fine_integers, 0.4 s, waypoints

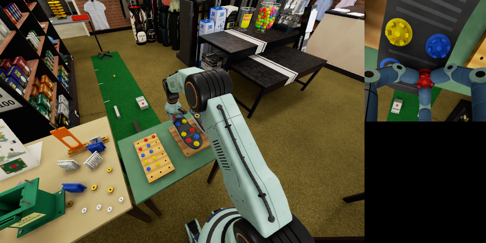R 609 39 129, 0 0 -100, 1 100 0, 18, tips 0 -18 131, 15 8 131, -14 8 131. Base. Camera 45 184 773, 62 -22 -76, -34 -94 0
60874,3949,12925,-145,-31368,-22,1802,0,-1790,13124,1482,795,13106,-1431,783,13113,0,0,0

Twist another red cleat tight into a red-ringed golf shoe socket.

60954,3939,13625,-10067,-29157,415,302,0,-1012,12652,294,207,12317,-421,93,12428,0,-2,0
